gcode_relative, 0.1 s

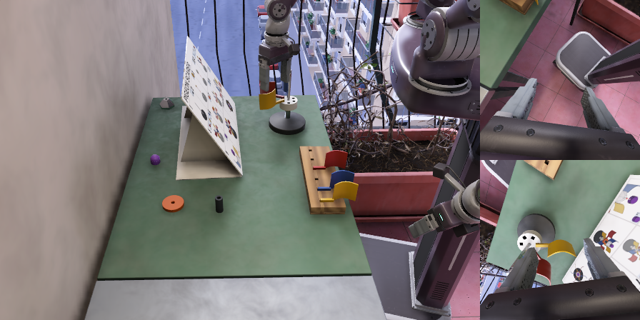R 468 -15 194, -1 2 -100, 57 82 1, 74. L 28 376 83, 28 -40 -87, -82 -57 0, 74. Base. Camera 262 1124 781, 21 -76 -61, -97 -26 -1

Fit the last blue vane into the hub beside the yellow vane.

T1 G91 G1 X-17.4 Y18.1 Z-0.5 A0.0 B0.1 C10.2 S74.4
